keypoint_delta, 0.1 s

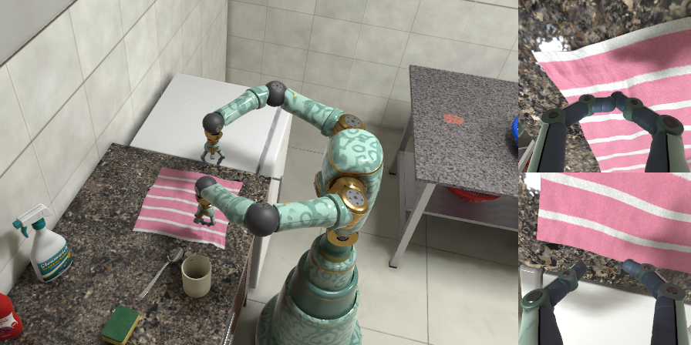R -69 1156 1208, 0 100 0, -99 0 -11, 27, tips 0 -19 97, 0 19 97. L -74 1212 984, 0 100 0, -88 0 47, 0, tips 0 10 92, 0 3 85. Camera 1272, 5 70 71, 100 -8 0

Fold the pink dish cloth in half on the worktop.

R477519522496500494504500506t500500500i500501500 L461491499459500510541500488t500517504i500471511
